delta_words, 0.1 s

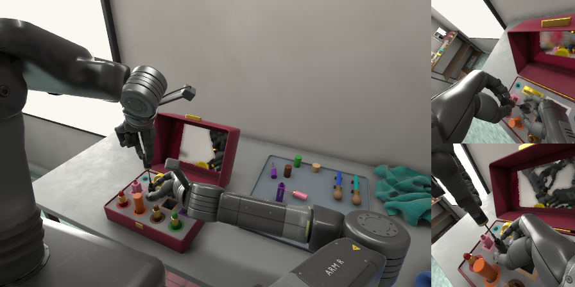R -168 483 535, -83 53 17, 20 0 98, 17, tips 15 24 125, 15 70 126, 6 43 74, -10 40 66, -21 39 59. L -173 372 538, 1 100 -5, 56 -5 -83, 12, tips 15 -32 125, 24 -58 125, 7 -60 125, -10 -43 56, -22 -42 51. Base. Camera 559, 0 53 85, 100 0 0

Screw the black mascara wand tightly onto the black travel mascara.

R right 1 open 1t500500500i500500500m500500500r500500500l500500499 L down 6 tipaway 0 close 12t501489497i499505498m499505498r500500500l501501501 B500500500
